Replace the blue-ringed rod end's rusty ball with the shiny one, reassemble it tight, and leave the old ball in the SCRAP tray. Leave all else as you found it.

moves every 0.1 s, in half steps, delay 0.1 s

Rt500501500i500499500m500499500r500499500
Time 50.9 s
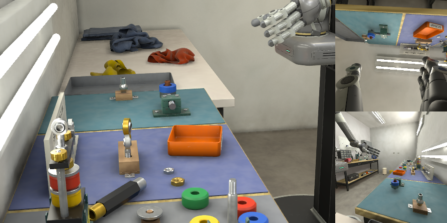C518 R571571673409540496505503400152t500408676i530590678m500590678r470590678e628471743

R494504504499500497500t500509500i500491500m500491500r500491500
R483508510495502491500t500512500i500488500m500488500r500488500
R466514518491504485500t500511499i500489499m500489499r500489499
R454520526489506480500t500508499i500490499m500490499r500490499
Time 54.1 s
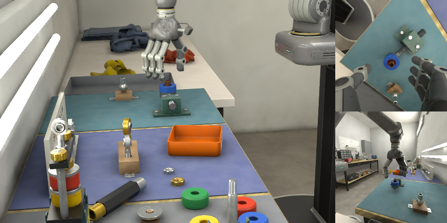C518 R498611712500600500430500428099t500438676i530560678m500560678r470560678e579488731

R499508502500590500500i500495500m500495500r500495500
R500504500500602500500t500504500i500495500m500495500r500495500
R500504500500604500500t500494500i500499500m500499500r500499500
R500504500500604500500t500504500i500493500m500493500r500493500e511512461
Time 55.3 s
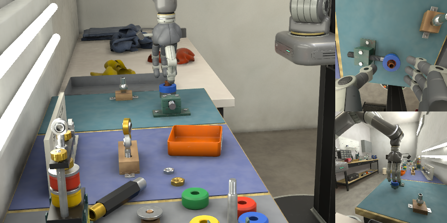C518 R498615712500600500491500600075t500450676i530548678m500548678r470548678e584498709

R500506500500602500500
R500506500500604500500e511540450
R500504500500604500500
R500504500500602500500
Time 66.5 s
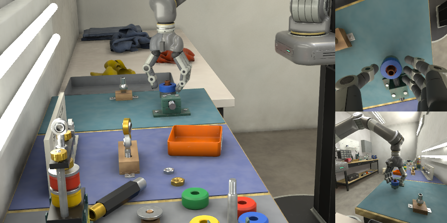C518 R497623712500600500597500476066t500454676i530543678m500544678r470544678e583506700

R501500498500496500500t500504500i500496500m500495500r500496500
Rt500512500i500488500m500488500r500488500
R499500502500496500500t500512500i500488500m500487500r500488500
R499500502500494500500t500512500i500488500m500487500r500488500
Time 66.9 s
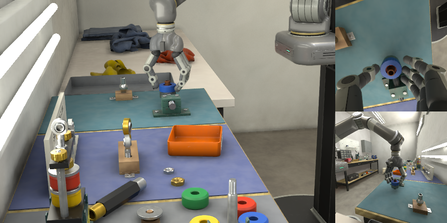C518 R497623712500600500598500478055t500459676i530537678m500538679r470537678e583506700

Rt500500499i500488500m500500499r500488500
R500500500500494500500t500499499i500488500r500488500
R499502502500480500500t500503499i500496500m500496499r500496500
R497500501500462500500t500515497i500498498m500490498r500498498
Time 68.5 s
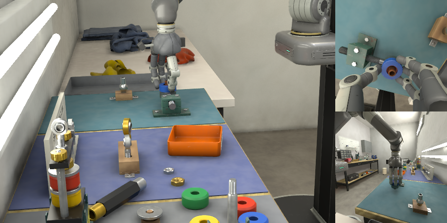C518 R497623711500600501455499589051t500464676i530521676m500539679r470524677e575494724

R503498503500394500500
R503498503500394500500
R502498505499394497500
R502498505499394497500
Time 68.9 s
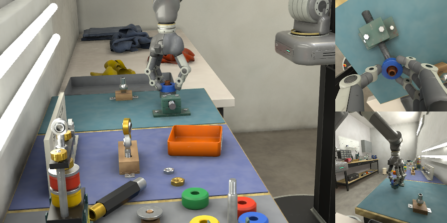C518 R498623712500600501404499528051t500464676i530521676m500539679r470524677e573492732

R500498504500394500500
R500498504500394500500
R500498504501394498500
R498498504501394498500
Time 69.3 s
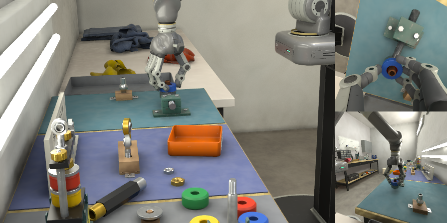C518 R498623712499600500414500450051t500464676i530521676m500539679r470524677e570491739

R498498504501394498500
R498498504500394500500
R497498503500394500500i500491498
R497498503501394498500
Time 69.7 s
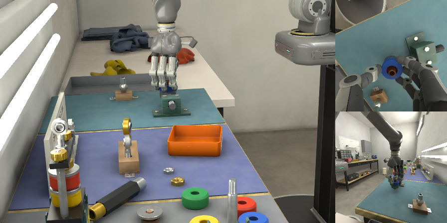C518 R497623713499600500478500403051t500464676i530521676m500539679r470524677e567492746

R497498501501394498500
R497498501500394500500
R498498499500394500500
R498498499502394501500
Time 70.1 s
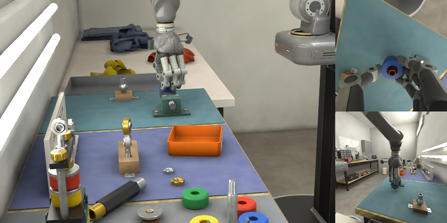C518 R497623713500600500556500417051t500465676i530522677m500539679r470524677e564493753

R498498499502394501500
R499498497500394500500e491508520
R501498498500394500500
R501498498500398500500
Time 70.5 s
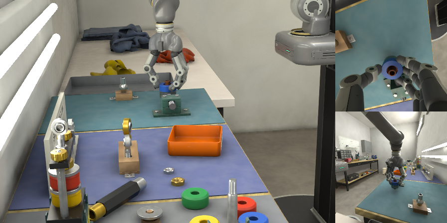C518 R496622712501600500599500483051t500465676i530522677m500539679r470524677e561495759

R501498498500422500500
R503498499499450502500e492508523
R502498501499476502500
hold
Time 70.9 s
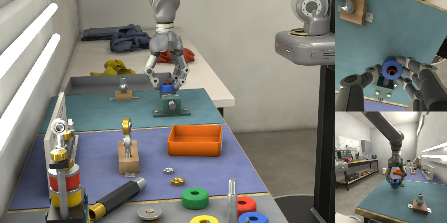C518 R496622712500600501594500534051t500464676i530521677m500539679r470524677e559497763

hold
Rt500524493i500493498m500481496r500490497
R502498501500504500500t500508498i500498499m500493499r500497499
R502498501500506500500t500499500i500501500m500501500r500501500
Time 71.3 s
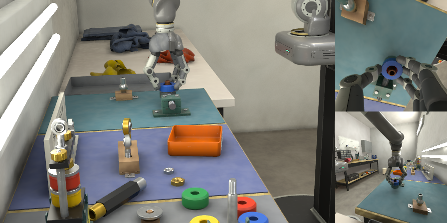C518 R496622712500600501594500535051t500464676i530521677m500539679r470524677e559498764

R500498500500506500500t500498500i500502500m500502500r500502500
R500498500498506499500t500498500i500503500m500503500r500503500
R500500500498508499500t500497500i500504500m500504500r500504500
R502500501499518502500t500489500i500519501m500510500r500518500
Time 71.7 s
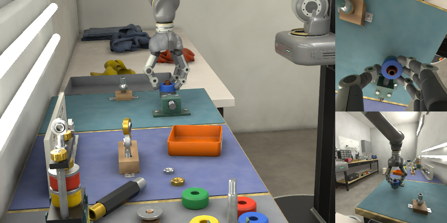C518 R496622712501600500595499530057t500461676i530524677m500542679r470527677e559498764

R504500500501536503500t500490500i500523501m500506500r500518501
R504500500500568500500t500495500i500516500m500501499r500513500
R501500503500594500500i500506500m500496499r500504500
R499500502500604500500t500501500
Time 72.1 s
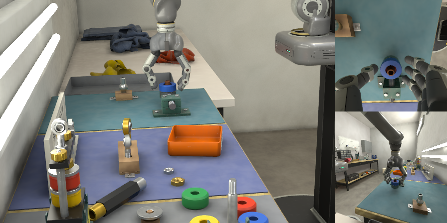C518 R497622712500600500600500491070t500453676i530544678m500547678r470544678e561496762

R500498500500606500500
R500498500500606500500
R500500500500606500500m500499500
R500500500500606500500
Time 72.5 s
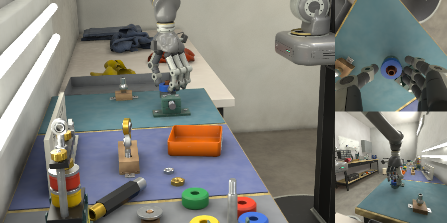C518 R497622712500600500562500422067t500454676i530544678m500544678r470544678e563494756

R500500500500606500500
R502500501500606500500
R502500501500606500500
R500500500502606501500
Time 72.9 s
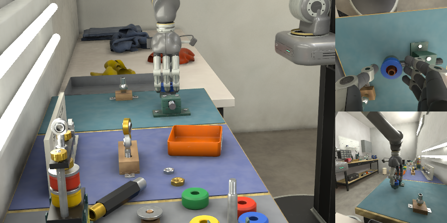C518 R497622712500600500486500401067t500454676i530544678m500544678r470544678e566493750

R500500500502606501500
R500498500499606502500
R502498501499606502500
R502500501500606500500
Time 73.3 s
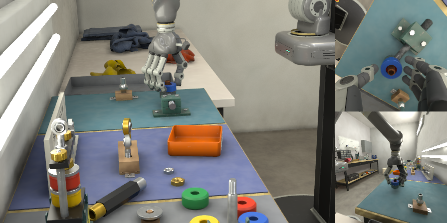C518 R497622712500600500418500443067t500454676i530544678m500544678r470544678e568492743

R501502498500606500500
R501500498500606500500
R500498500500606500500
R500500500500606500500
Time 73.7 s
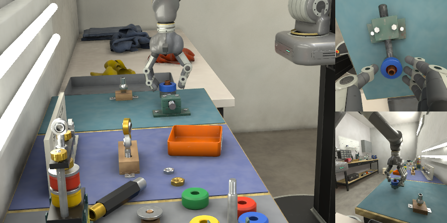C518 R497622712500600500402500520067t500454676i530544678m500544678r470544678e571492736

R500500500500606500500
R500500500500606500500
R500500500501606503500
R498500499502606501500
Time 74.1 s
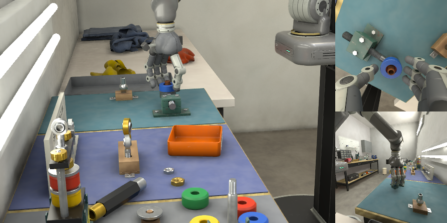C518 R497622712500600500448500585067t500454676i530544678m500544678r470544678e573493729

R500500500500606500500
R500500500500606500500
R500500500500606500500
R500500500502604501500
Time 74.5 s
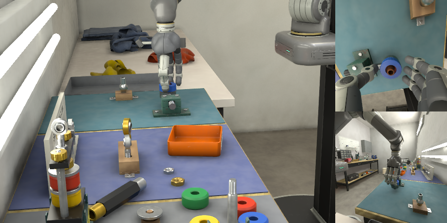C518 R497622712500600500527500596067t500454676i530544678m500544678r470544678e576495721

R500500500502606501500
R500500500499606502500
R500500500499606502500
R499502502500604500500
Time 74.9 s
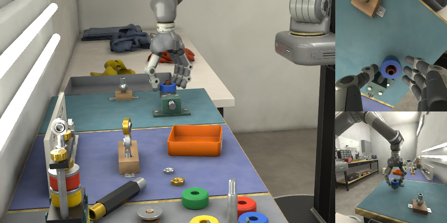C518 R497622712500600500589500546067t500454676i530544678m500544678r470544678e579498713

R500502500500600500500
R500500500500576500500
R502500501500548500500e511528459
R499500502501524498500
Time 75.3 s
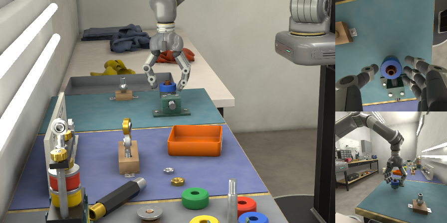C518 R497622712500600500598500483067t500454676i530544678m500544678r470544678e582503704

hold
R499500502
hold
Rt500504500i500496500m500496500r500496500
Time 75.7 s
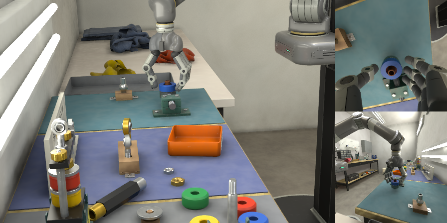C518 R497622712500600500597500476067t500454676i530544678m500544678r470544678e583506700

R500500500500498500500t500512500i500488500m500488500r500488500e505504493
R499500502500496500500t500512500i500488500m500488500r500488500e507508490
R500500500500494500500t500512500i500488500m500488500r500488500e505508489
Rt500499500i500488500m500501500r500488500e505508489
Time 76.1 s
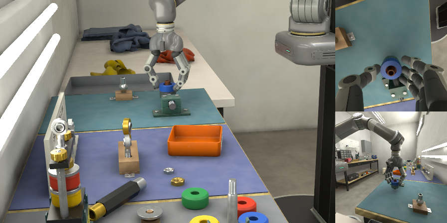C518 R497622712500600500598500478053t500461676i530534678m500537678r470533678e583507699

R500500500500496500500t500499499i500488500r500488500
R500500500500492500500i500488500r500488500
R499500502500480500500t500515497i500498499m500492499r500499499
R497500501500464500500t500527493i500495496m500485497r500495497
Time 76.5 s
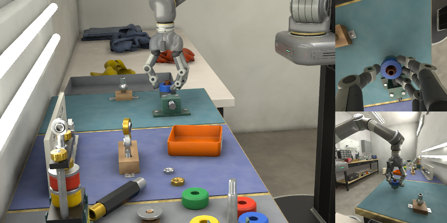C518 R497622712500600500599500484055t500460676i530522679m500538678r470522679e584508698

R496500500500436500500t500535488i500490494m500481496r500491495
R500500500500410500500t500532489i500488495r500488495e487466545
R503498499500398500500t500531489i500488496m500478495r500486495
R503498499500396500500
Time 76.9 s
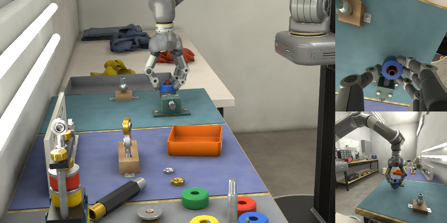C518 R496622712500600501593499538050t500465675i530522677m500538678r470524677e581504704

R503498499500394500500
R504498500498392499500
R504498500498394499500
R504498502500394500500
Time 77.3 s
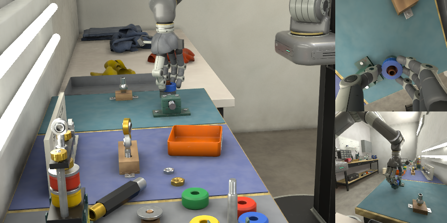C518 R497622712500600501536499593050t500465676i530522677m500538678r470524677e578498714

R504498502500394500500
R504498502498394499500
R503498503498394499500
R503498503498394499500
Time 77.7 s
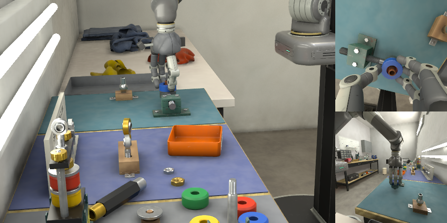C518 R497622711500600501457499590050t500465676i530522677m500538678r470524677e576494722

R503498503500394500500
R503498503501394498500
R502498505501394498500
R500498504499394497500
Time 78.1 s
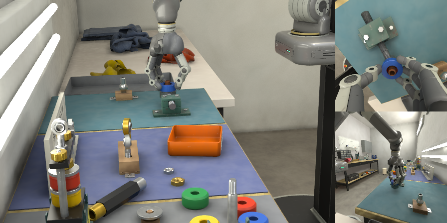C518 R498622712500600501405499530050t500465675i530522677m500538678r470524677e573492730

R500498504499394497500
R500498504500394500500
R500498504500394500500
R498498504501394498500
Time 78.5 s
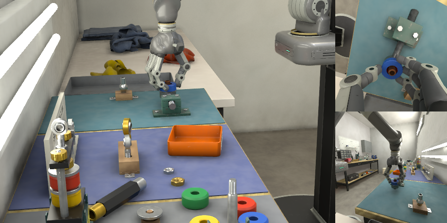C518 R498622712499600500413499451050t500465675i530522677m500539678r470524677e571491738

R498498504501394498500
R498498504501394498500
R497498503501394498500
R497498501501394498500
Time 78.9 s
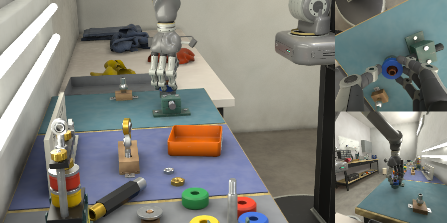C518 R497622713500600500476500403050t500465676i530522677m500539678r470524677e568492745

R497498501500394500500
R497498501500394500500
R498498499502394501500
R498498499502394501500
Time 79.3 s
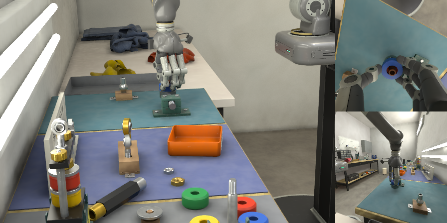C518 R497622713500600500554500416050t500465675i530522677m500539678r470524677e565493752

R499500497500394500500i500490497m500477494
R499500497500394500500
R501498498500394500500
R501498498501396498500
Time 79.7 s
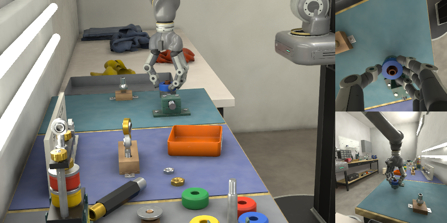C518 R496622712500600500598501481050t500465675i530522677m500539678r470524677e562495758

R501496498501418498500
R501496498500448500500e491510525
R502498501500476500500
hold
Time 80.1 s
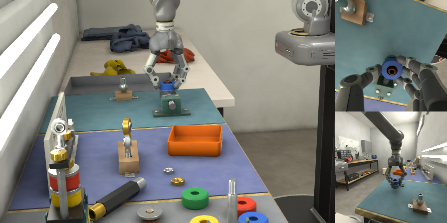C518 R497621712500600501594500534050t500465675i530522677m500539678r470524677e560497763

hold
hold
R500480500e503498519
R501460503e507494529
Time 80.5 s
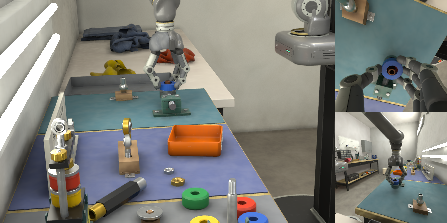C518 R497621712500600501594500535050t500465675i530522677m500539678r470524677e560497764

R507450514500508500500
R513454525500518500500
R517474536500528500500
R521492546498534499500
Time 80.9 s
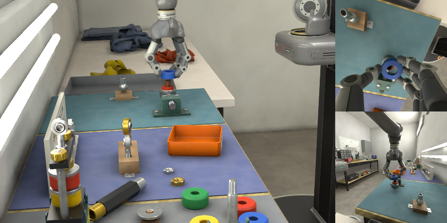C518 R498611716499600501597500526050t500465675i530522677m500539678r470524677e564493769

R524502550498538499500
R524502550501538498500
R524502550501536498500
R522504549501536498500
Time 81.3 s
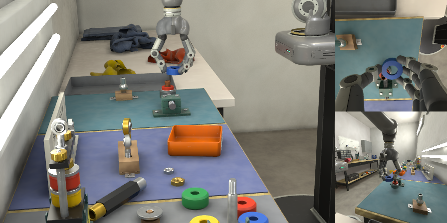C518 R504611726500600500600500498050t500465675i530522677m500539678r470524677e571488772

R522508549500536500500
R523518547500536500500
R517548536501526498500
R509576524501516498500
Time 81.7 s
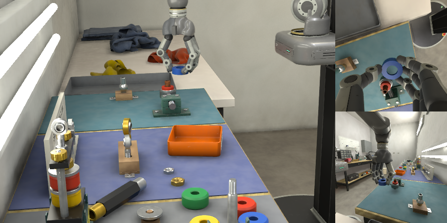C518 R509615737500600500596500471050t500465675i530522677m500539678r470524677e577485774

R504584511
R504576502500502500500
R503556499
R500538500
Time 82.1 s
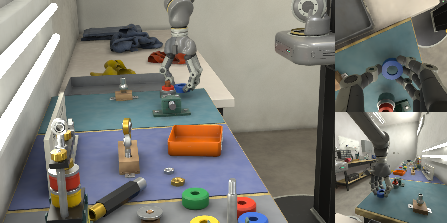C518 R510633739501600500594499466050t500465675i530522677m500539678r470524677e568491775

R500518500
hold
R500498500
hold
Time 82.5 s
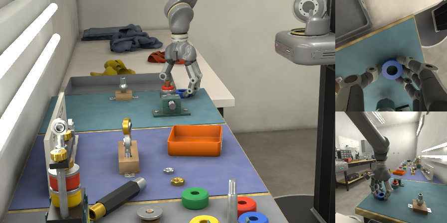C518 R510636739501600500594499466050t500465675i530522677m500539678r470524677e565494775

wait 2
Rt500519495i500497500m500480495r500494498
Rt500505503i500522506m500497502r500512503
Rt500477508i500559503m500523505r500560502
Rt500454504i500587487m500545501r500591486
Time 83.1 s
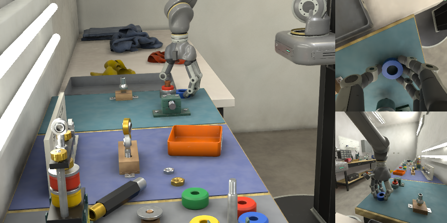C518 R509636739501600500594499466053t500465677i530533681m500541680r470530679e565494775

Rt500448498i500572482m500541498r500583476
Rt500462495i500547477
Rt500475492i500521486m500514496r500517487
Ri500513490
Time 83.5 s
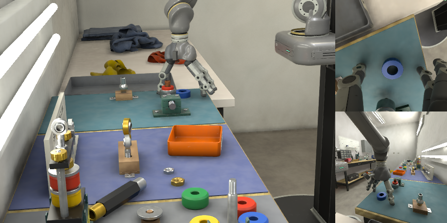C518 R509636739501600500594499466144t500416679i530616664m500583680r470621661e565494775

Rt500493497r500503497
R500490500t500506499m500491499
R500472500t500512500m500488500
R500450500t500512500m500489500
